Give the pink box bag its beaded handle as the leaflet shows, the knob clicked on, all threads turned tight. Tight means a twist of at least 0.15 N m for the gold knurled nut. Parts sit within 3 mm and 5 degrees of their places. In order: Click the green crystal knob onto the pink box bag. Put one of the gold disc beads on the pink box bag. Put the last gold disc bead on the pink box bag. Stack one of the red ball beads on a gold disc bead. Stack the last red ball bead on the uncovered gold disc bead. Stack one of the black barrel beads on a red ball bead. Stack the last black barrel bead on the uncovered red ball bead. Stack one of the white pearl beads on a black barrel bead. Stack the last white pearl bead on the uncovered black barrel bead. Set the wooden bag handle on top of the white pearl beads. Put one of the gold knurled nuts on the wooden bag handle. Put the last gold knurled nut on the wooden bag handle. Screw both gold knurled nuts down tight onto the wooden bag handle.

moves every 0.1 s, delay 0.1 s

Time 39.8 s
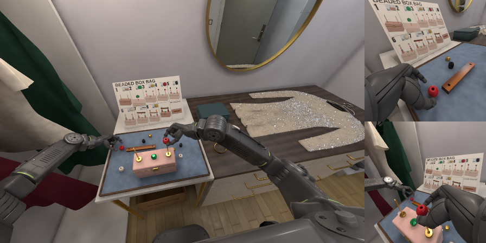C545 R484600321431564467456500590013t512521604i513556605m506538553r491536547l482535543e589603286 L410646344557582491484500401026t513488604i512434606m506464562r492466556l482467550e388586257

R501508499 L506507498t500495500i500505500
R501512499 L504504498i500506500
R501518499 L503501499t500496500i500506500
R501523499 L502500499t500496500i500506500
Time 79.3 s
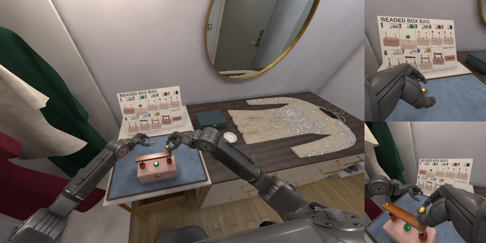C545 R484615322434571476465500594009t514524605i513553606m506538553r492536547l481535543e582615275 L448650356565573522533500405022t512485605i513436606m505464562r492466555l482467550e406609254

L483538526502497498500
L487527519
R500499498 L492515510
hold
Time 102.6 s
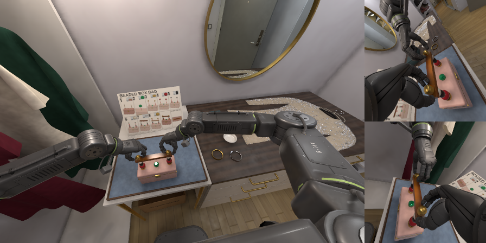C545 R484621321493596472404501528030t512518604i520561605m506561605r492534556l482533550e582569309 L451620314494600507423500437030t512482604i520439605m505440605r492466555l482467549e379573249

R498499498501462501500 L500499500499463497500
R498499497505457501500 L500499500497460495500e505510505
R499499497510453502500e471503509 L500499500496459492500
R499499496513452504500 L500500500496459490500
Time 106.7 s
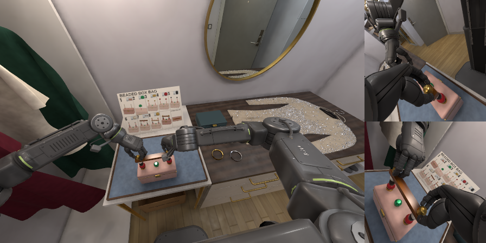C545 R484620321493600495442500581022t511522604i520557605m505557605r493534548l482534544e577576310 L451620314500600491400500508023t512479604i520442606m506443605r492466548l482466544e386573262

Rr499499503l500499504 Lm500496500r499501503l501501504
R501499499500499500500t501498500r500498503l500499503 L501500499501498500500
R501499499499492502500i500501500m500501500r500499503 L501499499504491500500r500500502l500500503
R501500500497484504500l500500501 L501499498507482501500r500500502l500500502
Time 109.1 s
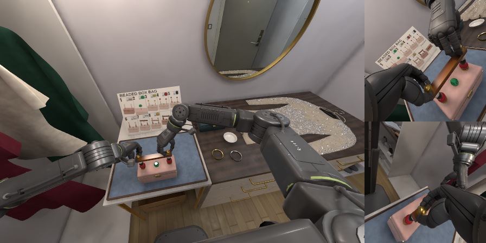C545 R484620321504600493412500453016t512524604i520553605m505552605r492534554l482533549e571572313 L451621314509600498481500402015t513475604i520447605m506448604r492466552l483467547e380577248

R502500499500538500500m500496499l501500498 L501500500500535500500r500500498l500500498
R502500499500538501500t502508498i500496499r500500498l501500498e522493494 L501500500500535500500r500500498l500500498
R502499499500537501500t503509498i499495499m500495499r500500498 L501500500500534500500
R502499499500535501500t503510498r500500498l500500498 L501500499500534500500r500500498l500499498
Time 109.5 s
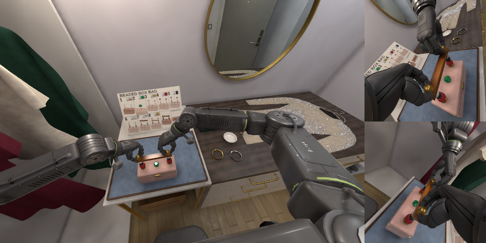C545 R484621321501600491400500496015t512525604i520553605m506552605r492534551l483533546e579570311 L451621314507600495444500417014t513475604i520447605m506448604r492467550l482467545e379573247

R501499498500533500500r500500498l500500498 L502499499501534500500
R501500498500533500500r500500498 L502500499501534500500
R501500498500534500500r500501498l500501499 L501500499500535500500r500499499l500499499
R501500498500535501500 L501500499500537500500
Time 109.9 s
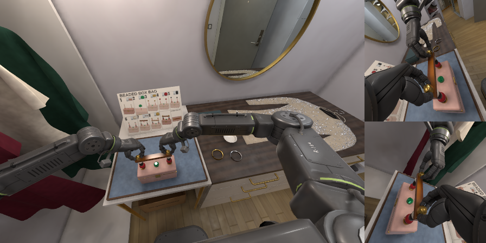C545 R484621321497600492406500535015t512525604i520553605m506552605r492534549l483533544e581570309 L451621314504600493416500446014t513475604i520447605m506448604r492466548l482466544e380572251

R502500498500537500500t503508498l500501499 L502500499500540500500
R501500498500537500500t503507498i499496499m499496498r499501499 L502500499500541500500
R501500499500534500500l500501499 L502500499500537500500r499499499
R501499499500528500500t502505499i499497499m500497499e487510502 L501499499500531500500t501493498i500505499e513498523
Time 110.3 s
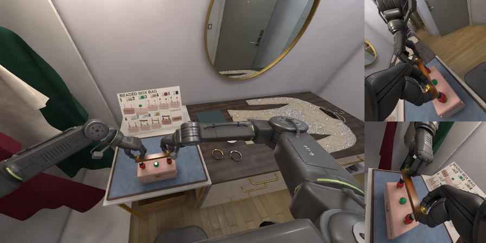C545 R484621321494600494429500570015t512525604i520553605m505552605r492535548l482534543e579575309 L451621314501600491401500489014t513474604i520447605m506448604r492465548l482465543e384574258

R501499499500519500500t500502500i500499500m501499500r501500500 L501499498500520500500t500498500i500502500m500501500r500500501
R501498498t499500500i500501500m501501500l500499501 L501498498t500501500i500499500m500499500r501501501
Rt500499500i500501500m500502500 Lt500501500m500499500
Rt500499500i500502500m500502500 Lt500501500i500498500m500498500
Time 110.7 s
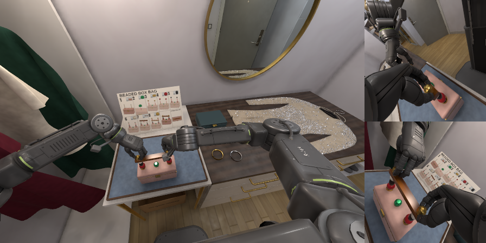C545 R484620321493600495442500581018t512523604i520554605m506553605r493535548l482534544e577577309 L451620314500600491400500507018t512477604i520446605m506447604r492466548l482465543e386573262

Rt501498500i500503500m500503500 L500499499t500502500i500497500m500497500
Rt500495500i500506500m500507500r499499501 Lt500505500i500494500m500494500r500500501l500501501
Rt500496500r500498503l500500502 Lr499500503l500502502
Rt500497500r499499505l500499503 Lm500496501r499501503l500501504
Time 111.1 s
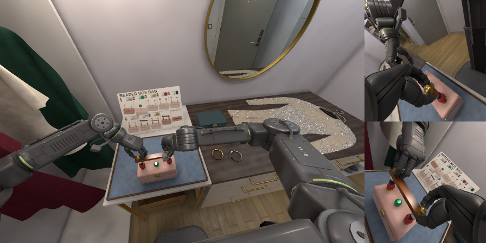C545 R484620321493600495442500581028t512519604i520560605m506560605r492534549l482534544e577576309 L451620314500600491400500507027t512481604i520440605m506441604r492466549l482466544e386573262

R500500499500499500500 L501500499501499500500r499500505
R500500500499492502500r500500502l501499503 L501499498504492500500r500500504l500500502
R500500500497484504500r500500502 L500499498507483500500l500500501
R501500501495476505500 L500499497510473501500r500500502l500500501
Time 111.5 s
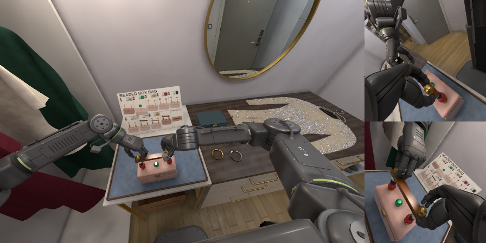C545 R484620321492599493435500576030t512518604i520561606m506561605r492533553l482533548e579576308 L451620314500600495400500499029t512482604i520439605m506440605r492466554l482467547e384573259

R502499500494471506500r500500502l500500501 L500499497511468502500l500500501
R502499501494469505500l500500501 L501499497510466502500l500500501
R501499501494469505500l500500501 L502498498509467502500l500500501
R500499501495470504500 L502499498507468502500l501500501e494496488
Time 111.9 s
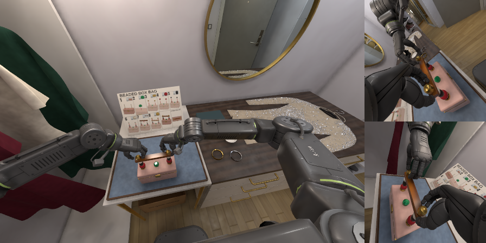C545 R484621321491598482413501549030t512518604i520561606m506561605r492533555l482532549e583572308 L451620314497600506408499461029t512482604i520439605m506440605r492466555l482467549e379571251

R499499501496470503500 L502499499504469502500
R499499500497469501500 L501499499502468501500l501500501
R499499500499466500500 L501499500500466500500
R499498499501462500500 L500499500499462497500
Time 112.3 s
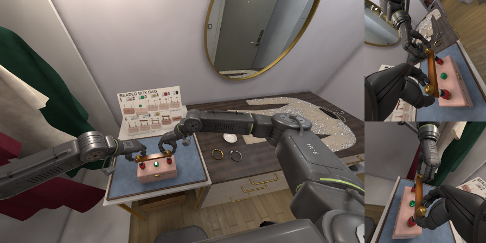C545 R484621321497597476401501515030t512518604i520561606m506561605r492533555l482532550e579571310 L451620314492599507429499430029t512482604i520439605m506440605r492466556l482467550e379572249

R499499498504458501500t501503500i500497500m500497500e474502509 L500499500497460495500t500498500i500503500m500503500
R499499497507456502500t501505500i500494500m500495500 L500500500496458491500t500495500i500505500m500505500
R500499496510455503500m500495500 L500500500496458489500i500505500
R500499496510460504500t500504500i500495500m500495500 L499500499497463488500t500496500i500505500m500505500
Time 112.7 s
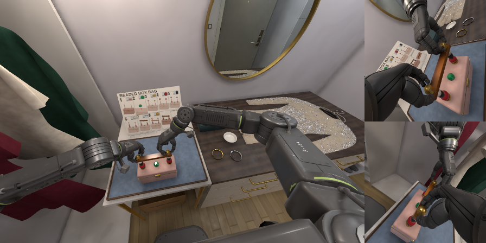C545 R484620321506598483406500465021t513522604i520556606m506557605r492533555l482532550e571572312 L451620314499600500469500405022t512478604i520444605m506444605r492466556l482467550e381576250

R501499497509467504500t500501500i500498500m500499500e482497505 L499500499498471490500i500502500m500501500
R501500498506479503500t500505499i500497499m499498499r500501499 L500500499499482493500t501496499i500502499m500501499r500500499
R501500499503491502500t501510497i499495498m499496498r500500498l500500498 L501500499499492497500t501492498i499503499m499502499r500500498l500500498
R501501499501506501500t501511497r500500497l501500498 L501500499500505499500t501490497i499504498m499504498r500500497
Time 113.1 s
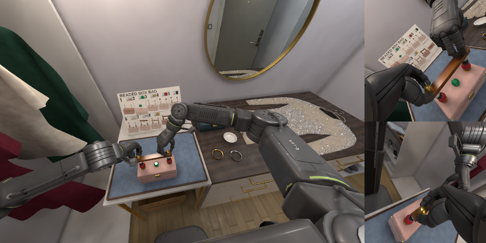C545 R484621321505600493421500439016t513525604i520553605m505554605r492534554l482532549e567571314 L451621314509600500496500400017t512476604i520446605m505446604r492466555l482467549e382579250

R501500499500518500500i499494498m500496498 L501500500500516500500i499504499l500500498
R501500499500529500500t500510497m500497499r500500498l501500498e521495496 L501500500500526500500t502490497i500505499m500503499r500500498l500500498
R501500499500536500500t501508498i500495499r500500498 L501500500500532500500r500500498
R501500499500539501500t501507498i500497499m500499500r500500498l500500498 L501500500500535500500r500500498l501499498
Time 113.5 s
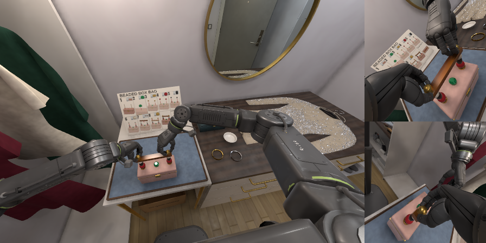C545 R484621321504600492407501463015t512525604i520553605m505553604r492533551l483532547e573570313 L451621314508600497471500404014t512475604i520447605m505448604r492467552l482467547e380576248

R501500499500538501500m500498500r500500498l500500498 L501499500500535500500r500500498
R501500499500536501500t502509498i499496499r500500498 L501499500501534500500t501491498r500500498l500500498e498487504
R501500499500534501500t502510498i499495499m500497499r500501498l500501498 L501499500501533500500r500500498l500500498
R501500499500533500500t502511497m500497499 L501499500501533500500
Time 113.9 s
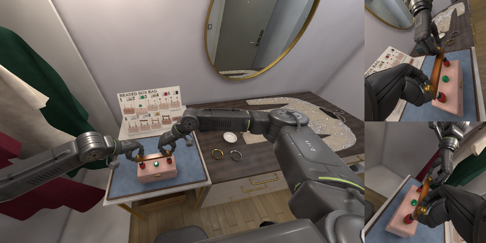C545 R484621321499600492400500506015t512525604i520553605m505553605r492534549l483533544e579568311 L451621314506600494436500424015t513475604i520447605m505448604r492467549l482466544e378572248

R501500499500533500500 L501499500500534500500t501490497i499506498m500503499r500499498l500499499
R501500499500534500500r499501499l500501499 L501500500500536500500
R501500499500536501500 L501499500500537500500
R501500499500537501500 L501499499500539500500
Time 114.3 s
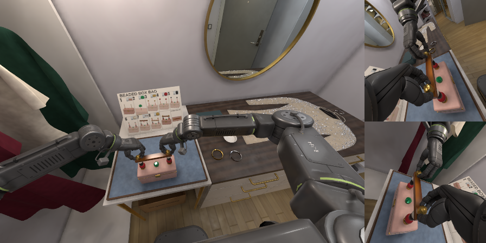C545 R484621321496600493410500544015t512526604i520553605m505553605r491535548l482534543e581570310 L451621314504600492410500456014t513474604i520446605m505449604r492466548l482465543e380572253

R501500499500537500500e491514500 L502499499500540500500
R500500499500534500500e487506504 L502499499500538500500t500490497i498507498r500499500
R500500499500529500500t502507498i499495499r500501499l500501500 L501499499500532500500t500493499i499505499m500502500e514500523
R500499499500519500500t501503500i500499500m500499500r500501500l500501500 L501499499500520500500t500497500i500502500m500501500
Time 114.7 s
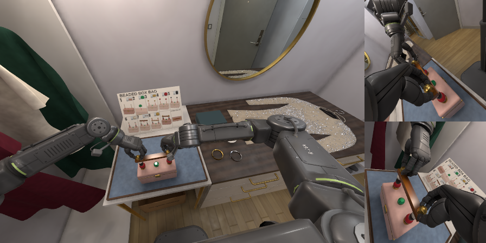C545 R484621321493600494435500576015t512525604i520553605m505553605r491535547l482535543e578573310 L451621314500600491400500499015t513475604i520446605m505448604r492465548l482465543e385574260

Rt500500499i500501500m500501500r500499500l500499500 L500498499t501500500i501499500m500499500r500501500
R501499499t500499500i500502500m500502500r500499500l500499500 Lt500501500i500499500m500499500
R501499499t500499500i500503500m500503500 Lt500502500i500498500m500498500
Rt500498500i500503500m500503500 Lt500502500i500498500m500497500
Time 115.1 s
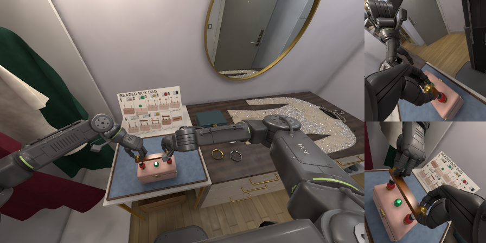C545 R484621321493600495442500581019t512523604i520555605m505555605r491535547l482534543e577573310 L451621314500600491400500507018t513476604i521444605m505447604r492466548l482465543e386573262

Rt500496500i500506500m500505500r500500501l501500501 Lt500504500i500496500m500494500r500500501l500500501
Rm500505500r500500503l500500501 Lt500504500i500496500m500494500r500501502l500501503
Rt501497500l501499504 Lt500504500m500496501r500500504
Rr500499505l500499503 Ll501502503
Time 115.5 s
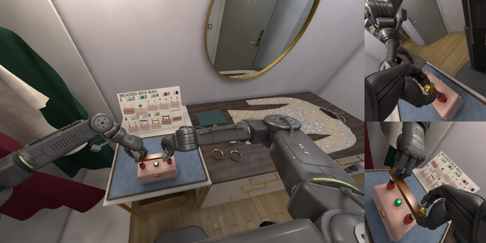C545 R484621321493600495441500581028t512519604i521560605m505560605r492534550l482534545e577573310 L451620314500600491400500507028t513481604i521440605m505440605r492467550l482466546e386573262

R500499499500499501500 L501499499501499500500i499499500r500500502l501501503
R500499500498493503500r500500504l500500501 L501499498504492500500m501499500r500500502l501501502
R501499500496485505500r500500502l500500501 L501499496507483500500
R502500500494477506500i499500500r500500502l500500501 L501499496510474501500r500500502l500500501
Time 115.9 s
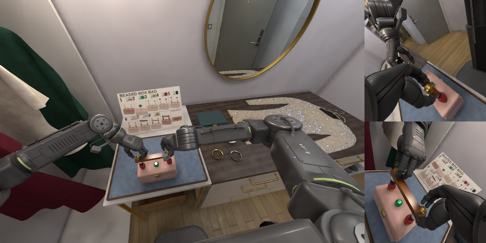C545 R484621321491599492436500577029t513519604i521561605m505561605r492534554l482533547e579573309 L451620314500600495400500499030t513482604i520439605m505439605r492467553l483468548e384573259

R502499500492471507500l500500501 L501499496511468502500l500500501
R501499501492470507500l501500501 L501499497510466502500r500500502l500500501
R501498502492471507500l501500501 L502499497509467502500l500500501
R500499502493472505500l500500501 L502499498507469502500
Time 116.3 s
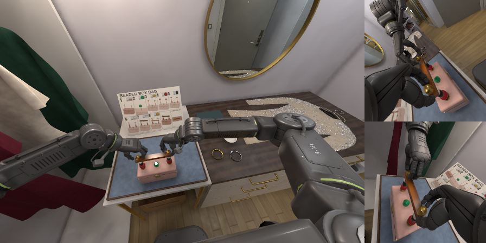C545 R484621321489597480414501551030t513519604i520561605m505561605r492534556l482533548e583569309 L451620314497600506408499461030t513482604i520439605m506439605r492467555l482468550e379571251

R500499501494472503500l500500502 L502499498504469502500e497499494
R499499500496470502500 L502499499502468501500
R499499499498468501500 L501499500501465500500
R499499499501462501500 L501499500499462497500
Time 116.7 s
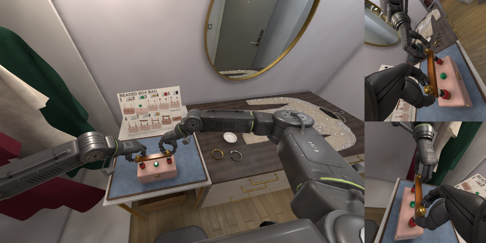C545 R484620321495596471402501519030t513519604i520561605m505561605r492534556l482533550e580569310 L451620314492599507428499430030t513482604i520439605m506439605r492467555l482467550e379572249

R498499498505457501500t500501500i500497500m500498500 L500499500497460495500t500498500i500503500m500503500
R498499497510453502500t500504500i500495500m500496500e469503509 L500500500496458491500t500495500i500505500m500505500
R499499496513452504500i500495500m500496500 L499500500496458489500i500505500m500505500
R500499496514457505500i500495500m500496500 L499500500497463488500t499496500i500505500m500505500
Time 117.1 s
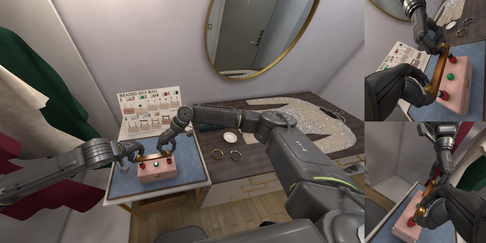C545 R483621321506598480406499467023t513521604i520556605m505557605r492534556l482533550e570571313 L451620314499600501469500405022t513478604i520443606m506443605r492467555l482467550e381576250

R501499496512465506500t500503500m500496500 L499500499498471490500t499496500i500504500m500504500
R501500497508478504500 L500500499499482493500t500496499i500503499m499502499
R502500499504491502500t500499500m500500501 L501500499499492497500t501492498i500504499m499503499r500500498l500499498
R501500499501506500500t500503499i500497499m500499499r500500499l500500499 L501500499500505499500t502489497i499506498m500504498l501500498
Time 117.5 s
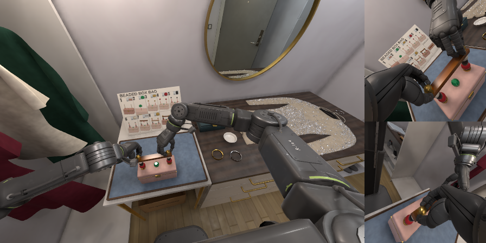C545 R483621321505600493421500439019t513523604i520554606m505554605r492534556l482533550e567572314 L451621314509600500496500400016t512475604i520446605m505446605r492467555l482467549e382579250

R501500499500518500500t500505499i500496499r500500498l500500498 L501500500500516500500r500500497l501500498
R501501499500529500500t500504499i500497499m500499499r500500497e521495496 L501500500500526500500t502489497i499507498m500505498l500500498
R502500499500536500500m500499500l501500498 L501500499500532500500m500504499r500500498l500500498
R502500499500539501500t501504499r500500498l501500498 L501500499500535500500t500489497r500500498l500500498
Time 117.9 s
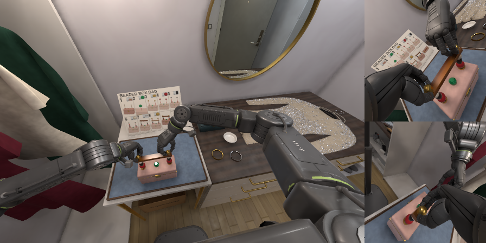C545 R483621321504600492407501463017t512524604i520553605m505554604r492533553l482533548e573570313 L451621314508600497471500404014t513475604i520447605m505448604r492467552l482467547e380576248

R502499499500539501500t501505499i499497499m500498499r500500498 L501500499500535500500r499500498l500500498
R501499499500536501500t502506499m500497499r500500498l500500498 L501500500500534500500
R501499499500534501500t502506499i499496499m500496499r500500498 L501499500500533500500t501490497r500500498l500499498
R501499499500533501500t502507499i499495499r500500498l500500498 L501499500500533500500e502494510
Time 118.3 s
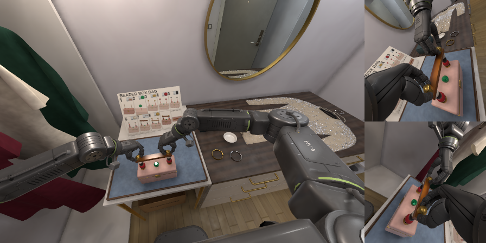C545 R484621321500600492400500506016t513524604i520553605m505553604r492533551l482533546e579568311 L451621314506600494435500424014t512474604i520447605m505447605r492467550l482467545e379573248

R501499499500533500500t502509498i499495499r500501498 L501500499500534500500
R501499499500534500500m500496498l500501498 L501500499500536500500r500499499l500499499
R501499499500535500500i499494498r500501499 L502500499500537500500
R501499499500536500500r500501499 L502499499500539499500
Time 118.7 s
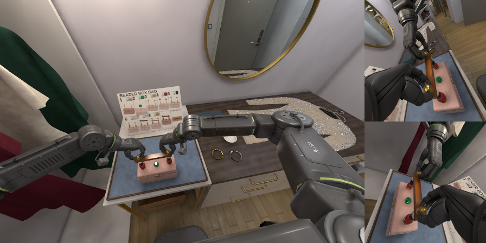C545 R484621321496600492410500544015t513525604i520552605m505553604r492534549l482534544e581570309 L451621314504600492410500456014t513474604i520447605m505447605r492466548l482465543e380572252

R501499499500537501500l500501499 L502500499500540500500
R501499499500534501500 L502499499501537500500r499499499
R501499499500529501500t501507498i499496499m500497499r500501499e488510502 L502499499501532500500t500492498i499504499m500503499e514501522
R501498499500519500500t500502500i500499500m500499500r499500500 L501499499500520500500t500497500i500501500m500501500r501500500
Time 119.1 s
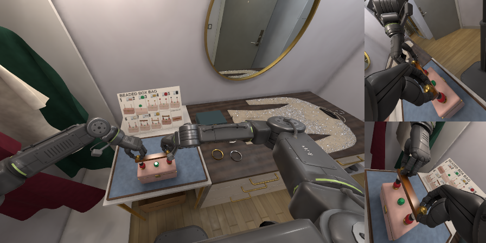C545 R484621321493600494435500576015t513525604i520552605m505552604r492535548l482535543e578575309 L451621314500600491400500498014t513475604i520447605m505448605r491465547l482465543e385574260

Rt500499500i500501500m500501500r500499500l500499501 L501498499500510500500t500501500i500499500m500499500r501501501
R501498499i500501500m500502500r500499501 Li500499500m500498500e501495504
Rt501499500i500502500m500502500 Lt500501500i500498500m500497500
Rt501498500i500503500m500503500 Lt500502500i500497500m500497500
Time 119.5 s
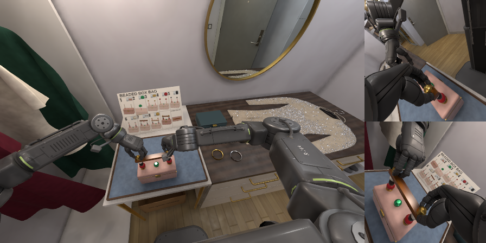C545 R484620321493600495442500581019t513522604i520554605m505554604r492534548l481534544e577575310 L451620314500600491400500507019t513477604i520446605m505445605r492466548l482465543e386572262

Rt500496500i500506500m500505500r500500501 Lt500505500i500494500m500495500r500500501l500500501
Rt500496500r500499502l501499502 Lt500505500m500495500r499500502l501502502
Ri500504500m500504501r500500505l501499504 Lt500503500r499500504l500502504
R501499499500499500500r500500504 L500500499501499500500l500501503
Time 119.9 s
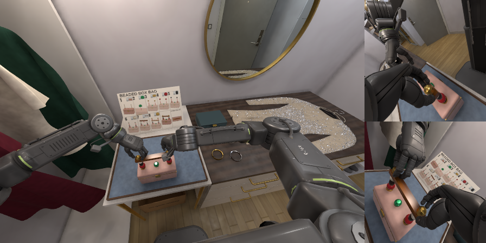C545 R484620321493600495441500581028t513519604i520560605m505559605r492534551l482533546e577575310 L451620314500600491400500507029t513482604i520440605m505440605r492466550l482467545e386572262

R501499499499492502500r500500503 L500499498504492500500r500501503
R501500499497484504500r500500502l500500501 L500499497507483500500r500500502l500500501
R502500500494476506500r500500502l500500501 L500499496510474501500r500500502l500500501
R502500500493471506500l500500501 L501499497512468502500l500500501
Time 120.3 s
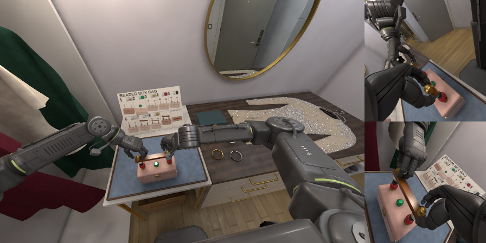C545 R484621321491599490430501571030t513518604i520561605m505560605r492534554l482533548e580574309 L451620314500600498400500491030t513482604i520440605m505440605r492467554l482467547e382572257

R502499501493470506500l500500502 L501499497511467503500r500500502l500500501
R501499501493470505500 L502499498510468503500l501500501
R500498501494471504500 L502499498507469502500l501500501
R499498501495471503500 L502499499505469502500l500500501
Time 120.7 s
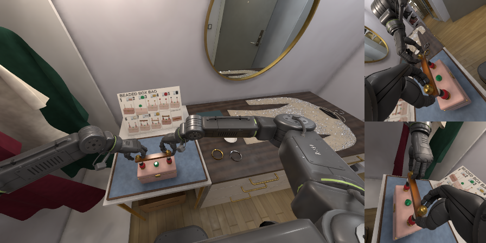C545 R484621321491597479409501542030t513518604i520561605m505560605r492534555l482533550e583570309 L451620314495599509411499454030t513482604i520440605m505440605r492467555l482467549e379570250

R499499500497469502500 L502499499503468501500l500500501
R499499500499467501500 L501499499501466500500l500500501
R499499499502462501500 L501499500499462497500
R499499498504458501500t500503500i500497500m500497500 L500499500497459494500t500497500i500503500m500502500
